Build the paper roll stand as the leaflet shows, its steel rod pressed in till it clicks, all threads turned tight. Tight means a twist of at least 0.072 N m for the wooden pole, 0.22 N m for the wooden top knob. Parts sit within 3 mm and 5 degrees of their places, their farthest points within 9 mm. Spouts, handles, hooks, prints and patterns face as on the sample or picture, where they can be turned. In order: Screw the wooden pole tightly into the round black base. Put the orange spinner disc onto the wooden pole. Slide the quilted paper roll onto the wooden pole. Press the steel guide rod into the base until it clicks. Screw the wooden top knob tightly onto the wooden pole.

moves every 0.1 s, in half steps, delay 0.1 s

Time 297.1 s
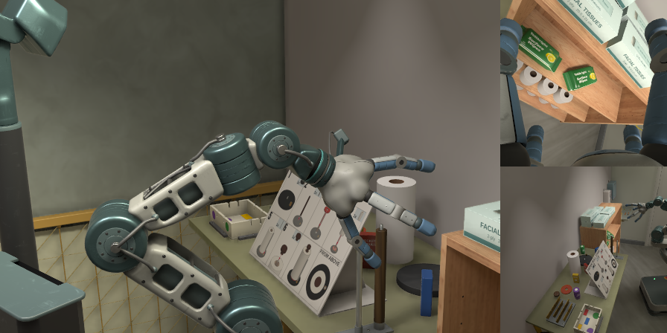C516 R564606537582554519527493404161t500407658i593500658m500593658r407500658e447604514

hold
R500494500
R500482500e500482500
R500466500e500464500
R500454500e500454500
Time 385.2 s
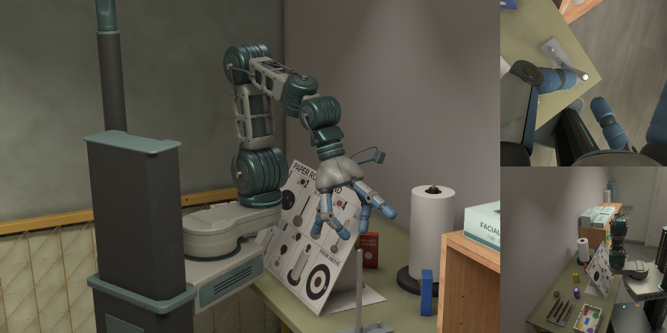C516 R555641606524591467419501441030t500476657i624500638m500525658r375500638e500561685

hold
hold
R504512496498500502500
R507526491
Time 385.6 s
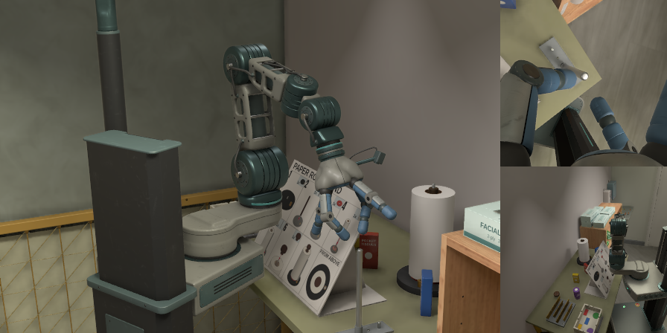C516 R554641606524591467419500441030t500476657i624500638m500525658r375500638e501561685

R511534489
R509536489t500503501m500497500
R509532489t500506497i498500502m500489495r502500502
R507528491t500504500i499500500m500495500r501500500
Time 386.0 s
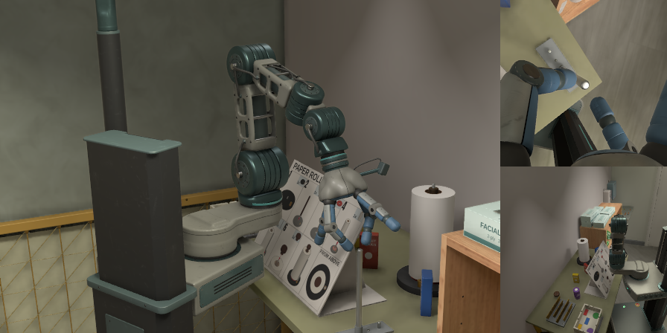C516 R556648604523591467419499441027t500477657i624500638m500523657r375500638e504561680

R504516496t500504501m500497501
R502504498t500501502i501500499m500500502r499500499
R500500500t500504501m500497501
Rt500505500m500495500
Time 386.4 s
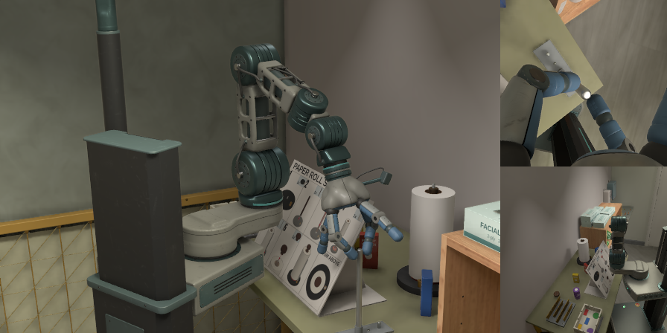C516 R557651603523591467419499441018t500482658i624500638m500518657r376500638e505561678

Rt500506500m500495500
Rt500506500m500495500
Rt500505497i499500501m500492496r501500501
Rt500515490i495500505m500476484r505500505
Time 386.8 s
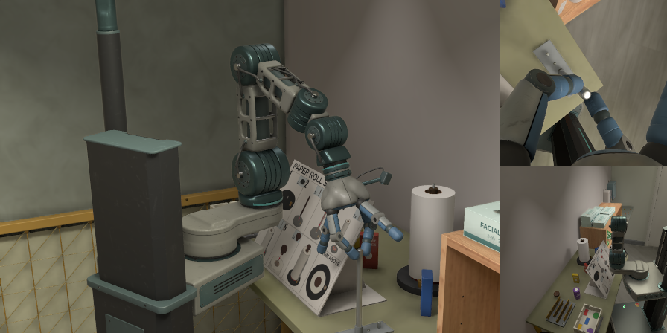C516 R557651603523591466419499441009t500487659i624500638m500515658r376500638e505561678

Rt500525482i493500506m500462470r507500506
Rt500528480i493500506m500460466r507500506
Rt500527481i493500505m500461467r507500505
Ri493500505r507500505
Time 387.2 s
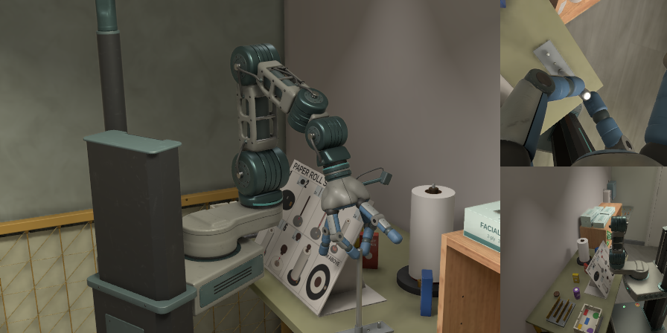C516 R557651603523591467419499441005t500488656i618500644m500513657r382500644e505561678

Ri493500505r507500505
R500496500i493500505r507500505
R500480500i493500505r507500505
R500462500500498500500i493500504r507500504
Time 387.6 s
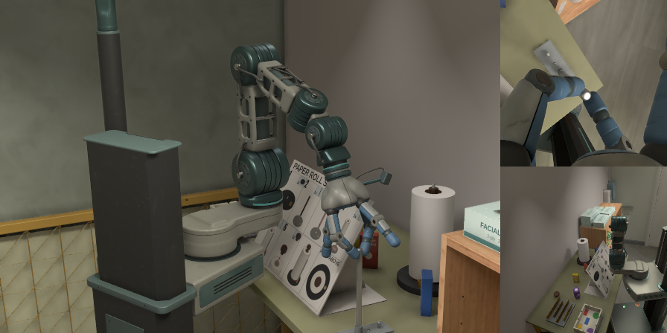C516 R557650603523591467419499441005t500488656i609500650m500513657r391500650e505561679

R502450504502490502500
R509446507502478504500i496500502r504500502
R520452518502464504500i495500502r505500502
R531462529504454504500
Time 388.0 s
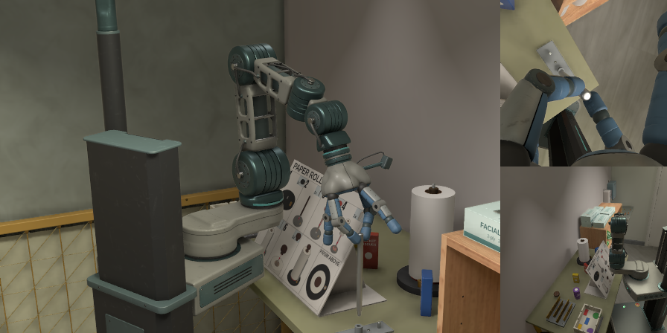C516 R559640604525592470426498432005t500488656i603500653m500513657r397500653e503561681

R538476536504450504500i495500502r505500502
R544486540502450504500
R547492545502448502500
R549496547502448500500
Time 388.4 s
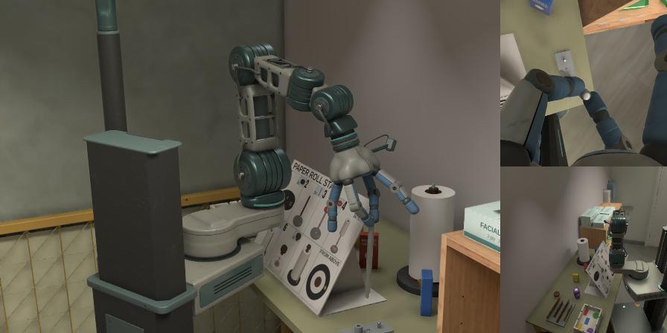C516 R567635612531593482456498410005t500488656i598500655m500513657r402500655e504561679

R551500547502450500500
R551502549502450500500
R552504551502450500500
R551506549502450500500
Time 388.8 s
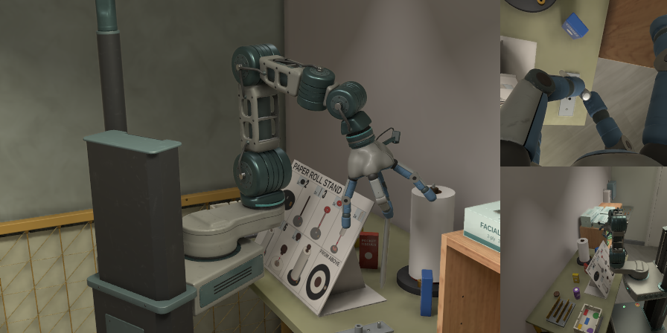C516 R578635623535594496492499400005t500488656i598500655m500513657r402500655e507560675

R553508549502448498500
R553512549504448496500
R553516549504450496500
R553520549502450496500
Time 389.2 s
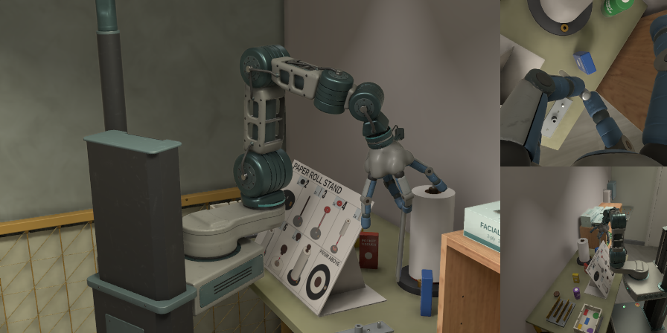C516 R590637634535593511530500405005t500488656i597500655m500513657r402500655e514561668

R554524551501452494500
R549526547503456494500
R538522536504464496500
R527516523502476496500
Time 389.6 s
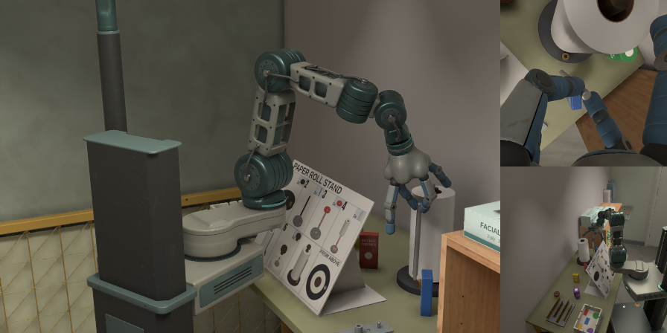C516 R600642645531592524561500421005t500488656i597500655m500513657r402500655e523563661

R513508513502488498500
Rt500526482m500460466
hold
hold
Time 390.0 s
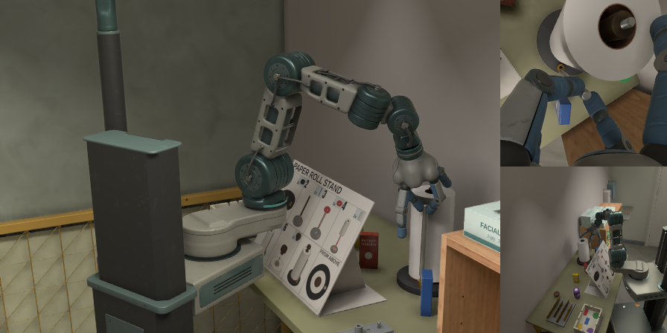C516 R603644647530591527567500426005t500488656i597500655m500513657r402500655e525564660

hold
R498500504500500498500
R497500506
R497500508500500496500
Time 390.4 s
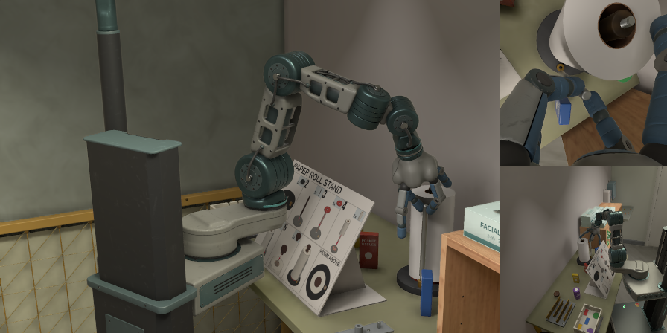C516 R603644648531591527567499426005t500488656i597500655m500513657r402500655e525564660

R497502508
R497504508
R499504508500500498500
R500506504
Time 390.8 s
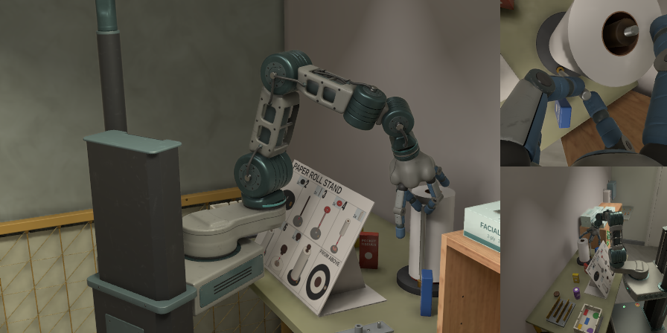C516 R602644649532591527567498426005t500488656i597500655m500513657r402500655e523563662

R500508500
R500508500
R500508500
hold
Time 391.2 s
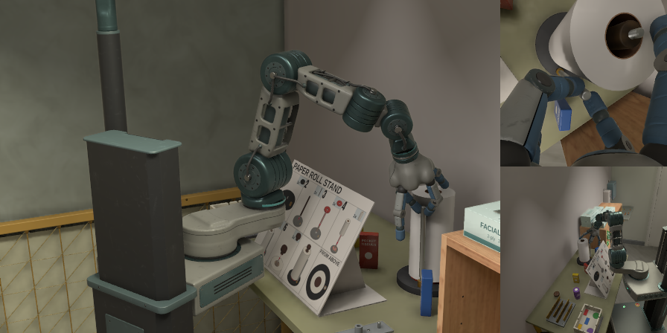C516 R602646650533590527567498426005t500488656i597500655m500513657r402500655e523563662

hold
hold
hold
R500500500504500496500
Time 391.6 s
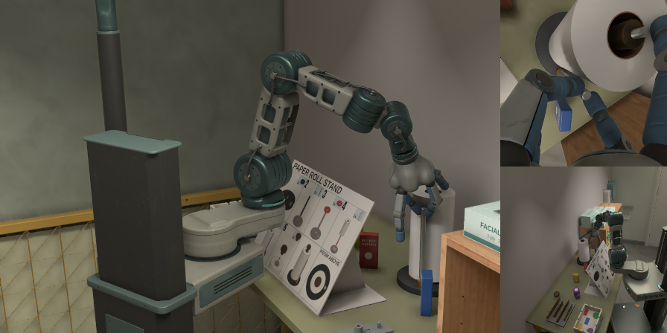C516 R602647650533590527567498426005t500488656i597500655m500513657r402500655e523563662

R498502500507500491500
R498504498511500489500
R500504498513500487500
R500504500513498487500e501508488
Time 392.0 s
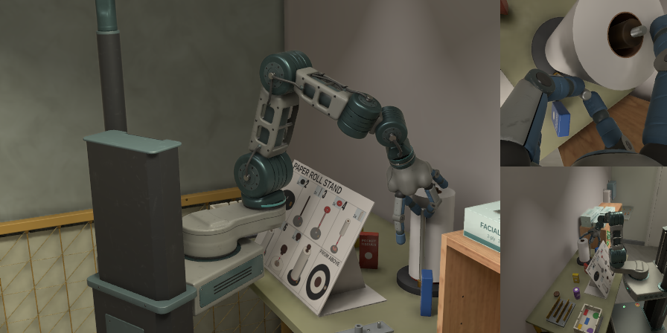C516 R602647650539586532567498426005t500488656i597500655m500513657r402500655e523563661

R500504500509498491500
R498504502506500495500
R500506498
R500510498
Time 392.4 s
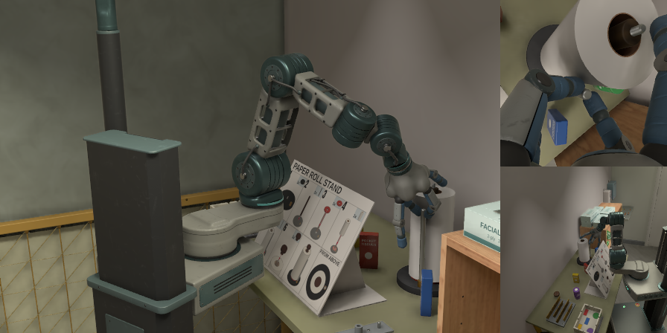C516 R602648650543582537567498426005t500488656i597500655m500513657r402500655e523564659

R500510502
R500514502
R500518502500500500500t500525483m500460465
R500520502
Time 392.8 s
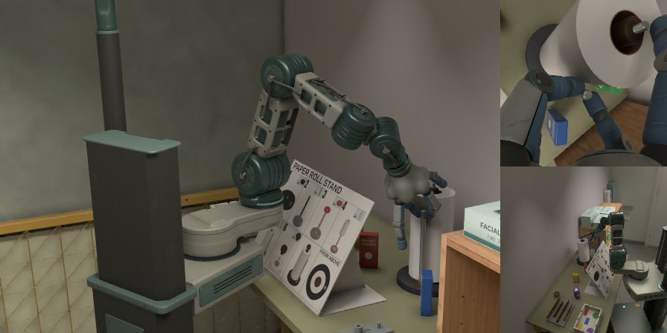C516 R602649650544582537567497426005t500489656i597500655m500513657r402500655e523565658

R500522502t500526481m500461467
R500526502
R502500500500500500500
R502498502500500502500
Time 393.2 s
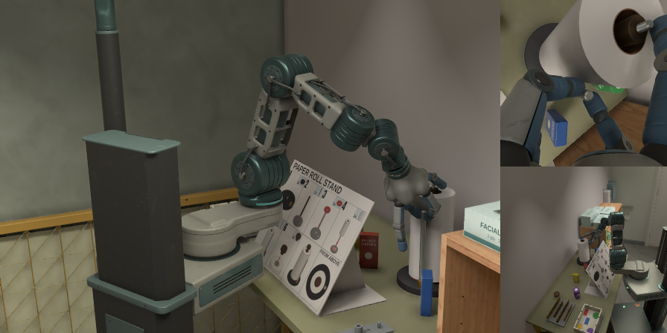C516 R602649650545581537567497426005t500489655i597500655m500513656r402500655e523565658

hold
R498500498
hold
hold
R498500500
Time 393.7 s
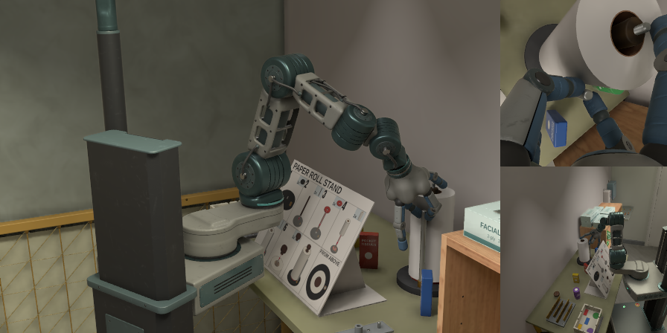C516 R603649650544582537567497426005t500489655i597500655m500513656r402500655e523565658

R498498500
hold
R498496498
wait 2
R498500498500500502500t500520488m500468478
Rt500507496m500488494
R498502498t500499500m500501500
R498500498t500497500m500503500
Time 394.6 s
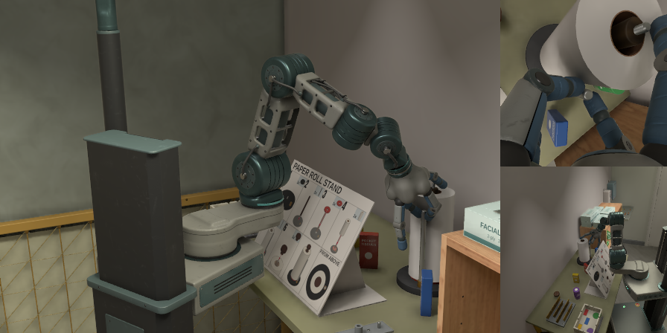C516 R602649650543582537567498426007t500488656i597500655m500514657r402500655e523565658

R493490495t500495499m500505499
R491478493t500498500i508500496m500501499r492500496
R489470491t500492501i512500494m500507500r488500494
R489466493t500480502i515500492m500519501r486500492
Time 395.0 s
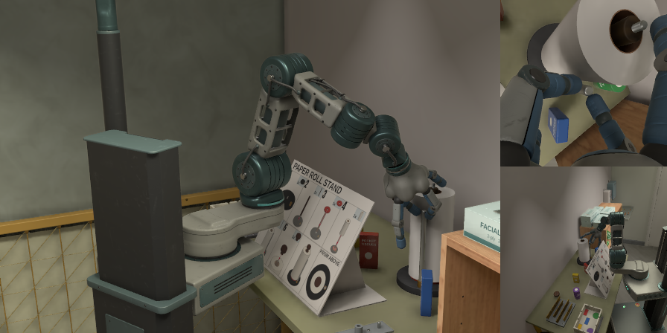C516 R601646649543582537567498426015t500484656i601500654m500518656r399500654e522564659

R491456493t500479502i514500491m500521501r486500491
R493446495t500485501i513500490r487500490
R496452496i509500492r489500492
R498464498i507500494r492500494
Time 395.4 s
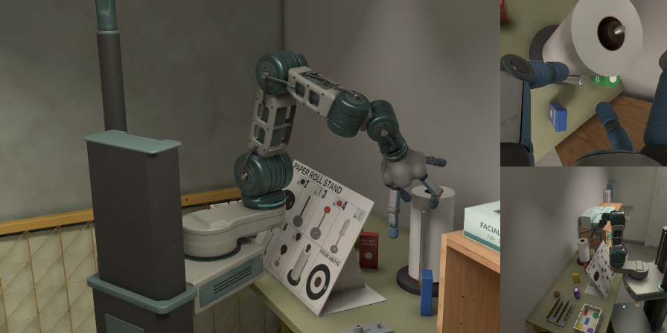C516 R599636647543582537567498426057t500462658i618500643m500538658r382500643e520562660

R500480498
Ri503500498
hold
hold
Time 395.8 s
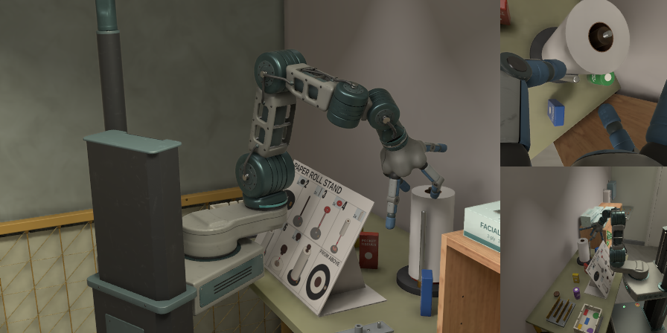C516 R599633647543582537567498426060t500461658i624500638m500539658r376500638e520562659

Rt500497501i499500501m500503501r501500501
Rt500484504i492500507m500516504r508500507
Rt500466504i481500514m500535504r519500514
Rt500457500i474500516m500544500r526500516
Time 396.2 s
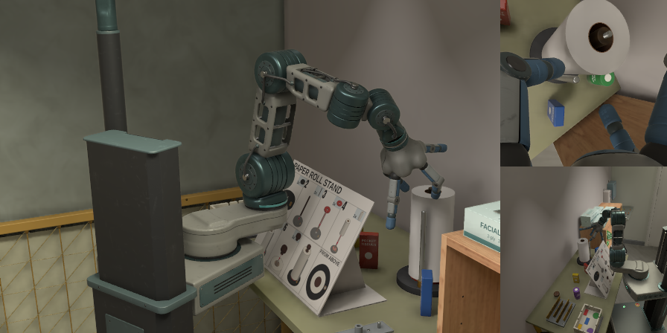C516 R599633647543582537567498426079t500450661i620500642m500548660r380500642e520562659

Rt500463496i477500513m500539496r523500513
hold
hold
hold
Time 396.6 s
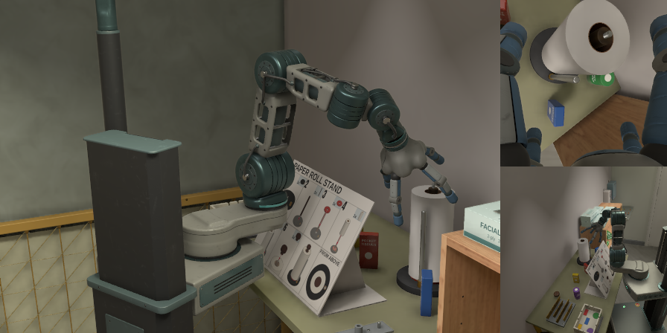C516 R599633647543582537567498426161t500409659i596500656m500590659r404500657e520562659

Rr501500500
R497496510495496494500t500512500i487500500m500489500r512500500
R495490527487490487500r512500500
R489482551476480478500t500510499i489500499m500489499r511500499
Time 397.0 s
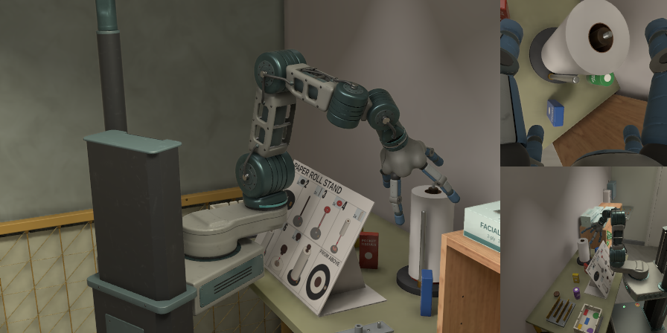C516 R599632648544582536568496427161t500410659i591500658m500591658r409500658e519562661

R485476572465472469500t500509499i490500499m500490499r510500499
R483474586458464464500t500510500i489500500m500489500r511500500
R482478594456460462500t500511500i488500500m500488500r512500500
R482486598455454471500t500511500i488500500m500488500r512500500
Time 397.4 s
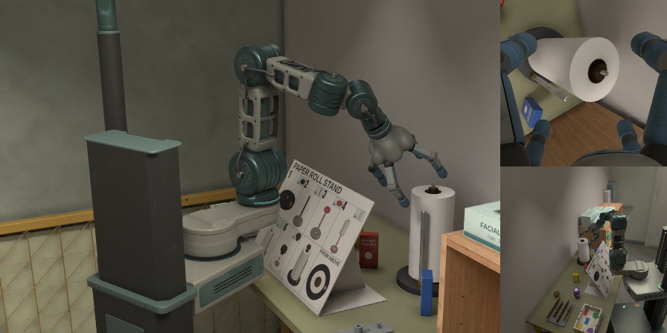C516 R597628662555579528577465446132t500425658i576500657m500576658r424500657e505560678

R480492603454448481500t500511500i488500500m500489500r511500500
R481502609455444489500t500511500i488500500m500489500r512500500
R481514609455442491500t500511500i488500500m500488500r512500500
R483526606457442490500t500511500i488500500m500488500r512500500
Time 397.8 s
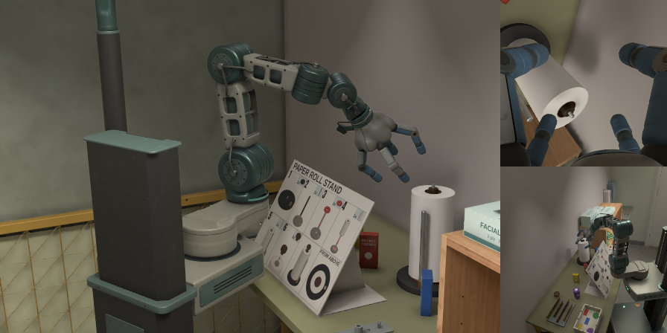C516 R592627687558578523580440499101t500441658i560500658m500561658r440500658e487561689

R483536604459442490500t500512500i488500500m500488500r512500500
R484548600459442494500t500512500i488500500m500488500r512500500
R486558594462444502500t500502500i498500500m500498500r502500500
R487564590463444508500t500510498i486500497m500485497r514500497
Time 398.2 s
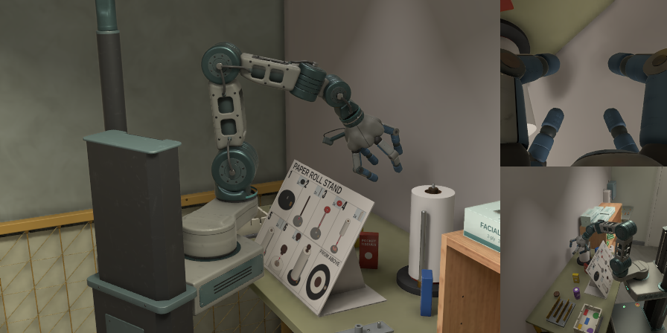C516 R588636709552582523566444551073t500455658i546500658m500547658r454500658e488560689

R487566590465444512500t500504500i495500500m500494500r505500500
R487566592467442515500t500502500i499500500m500498500r502500500
R487564592469442515500t500511496i484500495m500484495r517500495
R487564592471440515500t500499500i500500501m500501500r500500501
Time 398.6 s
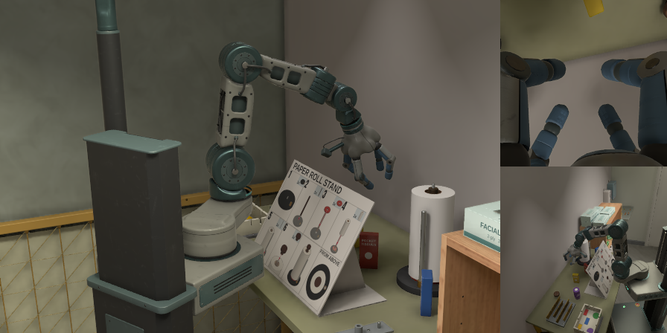C516 R585650728534592519540467586062t500460657i541500657m500540657r459500657e502562695

R485564592474440517500t500498501i503500501m500503501r497500501
R487562592474440517500t500494502
R488560594478440516500
R486560596480440518500
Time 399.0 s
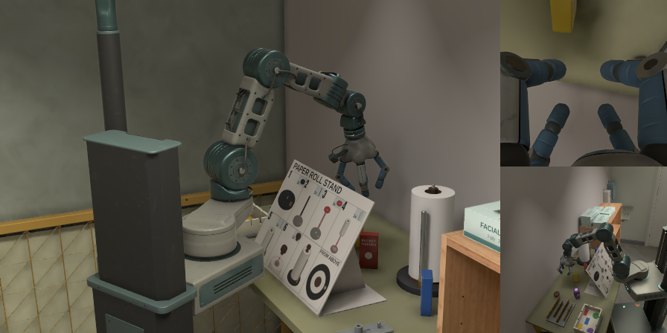C516 R582664748515598510500489599061t500460657i540500657m500540657r460500657e518570709

R486560596482440518500
R488556594486442516500
R487552590491446509500
R488542574496454502500
